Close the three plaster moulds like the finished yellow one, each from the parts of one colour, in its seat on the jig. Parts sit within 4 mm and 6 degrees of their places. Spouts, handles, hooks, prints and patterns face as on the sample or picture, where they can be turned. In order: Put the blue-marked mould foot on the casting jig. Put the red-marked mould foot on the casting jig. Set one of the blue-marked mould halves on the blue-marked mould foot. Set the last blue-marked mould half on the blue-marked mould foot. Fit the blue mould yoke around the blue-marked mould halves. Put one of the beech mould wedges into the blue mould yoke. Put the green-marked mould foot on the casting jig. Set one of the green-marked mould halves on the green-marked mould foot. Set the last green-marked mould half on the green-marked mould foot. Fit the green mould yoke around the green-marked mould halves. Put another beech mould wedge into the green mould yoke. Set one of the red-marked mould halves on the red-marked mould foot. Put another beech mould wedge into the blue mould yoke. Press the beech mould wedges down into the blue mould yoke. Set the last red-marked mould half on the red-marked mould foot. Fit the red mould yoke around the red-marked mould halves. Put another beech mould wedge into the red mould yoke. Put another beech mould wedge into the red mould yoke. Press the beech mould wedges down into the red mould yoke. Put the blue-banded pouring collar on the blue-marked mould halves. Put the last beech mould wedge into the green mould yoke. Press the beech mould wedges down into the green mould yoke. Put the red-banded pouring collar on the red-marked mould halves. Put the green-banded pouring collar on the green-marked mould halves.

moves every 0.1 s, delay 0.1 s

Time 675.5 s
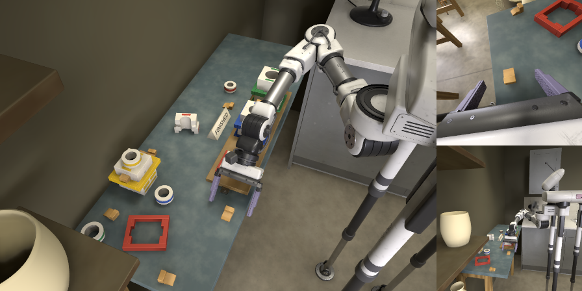C548 R509705375470571436409500542097e579640483

R500503500500500500460
R500501500500500500464
hold
R500500500
hold
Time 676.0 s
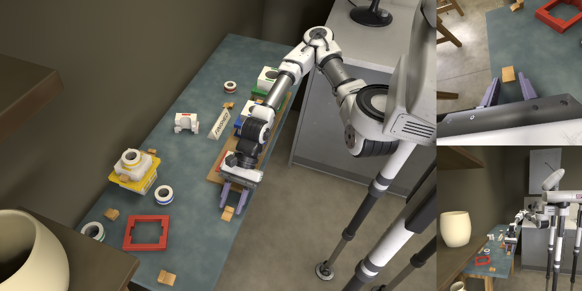C548 R509707375470571436409500542040e579642483

hold
R500500500500500500460
hold
hold
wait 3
R499489503
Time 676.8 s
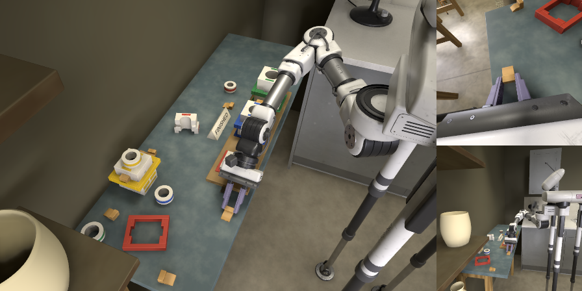C548 R509707375470571436409500542025e579642483

R496477508501500499500
R488472523504500498500
R480474540507500497500
R475478551513501495500
R473483558519501493500
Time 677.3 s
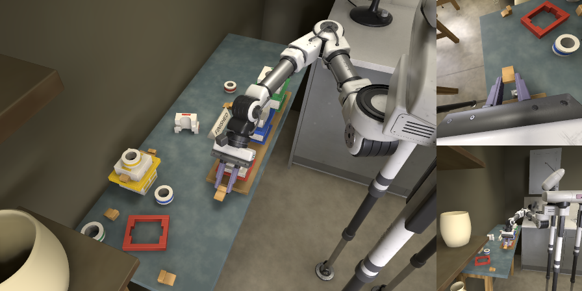C548 R503695388473577442409500542025e584637483

R473486560524501492500
R474488562526501491500e479468487
R479487565527501491500e479483490
R485486567527501490500e482491493
R498484568528501490500e490493495
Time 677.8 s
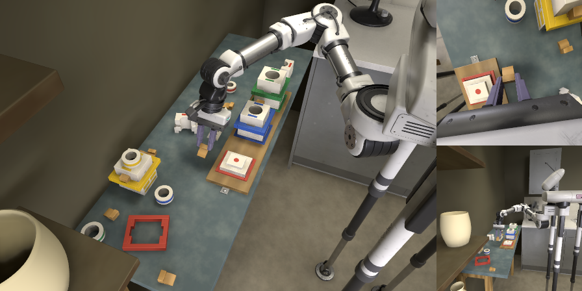C548 R491686421487597481409496542025e577622478

R511482567528501491500e499495498
R526481562528502491500e511492500
R539481556528502491500e519488500
R549482548528501491500e527479496
R554482542527501490500
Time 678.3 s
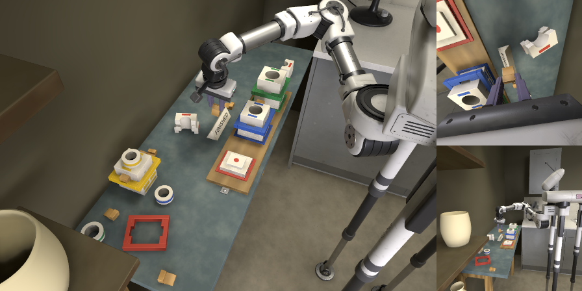C548 R503676454504595530409490541025e580618477

R558484537526501490500
R559486534524501492500e538488496
R559493532519501494500e544510505
R556501530514501495500e548519507
R541512521e537516503
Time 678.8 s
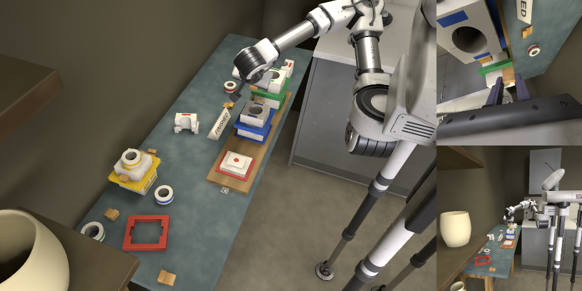C548 R534669473517574565408488538025e601610475

R523519511503500499500e522512502
R509515505501500500500
hold
R500501500
hold
R500501500
